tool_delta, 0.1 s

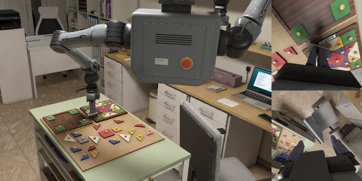R 459 335 1579, 0 100 0, 99 0 -17, 94. L -249 797 1577, 0 100 0, 7 0 100, 11. Base. Camera 866, 1 39 92, 100 -2 0

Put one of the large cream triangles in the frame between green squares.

R500500500 L547500500500500519489 B500500500
